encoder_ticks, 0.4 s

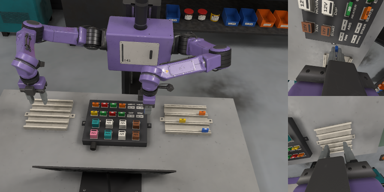R joints 140 68 56 92 -26 -129 66, 481 -414 148, 0 0 -100, 2 -100 0, 46. L joints 118 27 79 96 -30 -110 14, 468 54 106, -1 1 -100, -100 -2 1, 8. Torso joints 627. Base. Camera 1230 15 1030, -68 2 -74, -3 100 5
3645,2817,2684,3098,1754,583,2803,46,3386,2352,2951,3142,1709,795,2206,8,627,0,0,2048

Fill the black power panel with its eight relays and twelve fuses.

3645,2816,2684,3098,1755,583,2804,46,3365,2218,2957,3082,1685,851,2246,0,627,0,0,2048
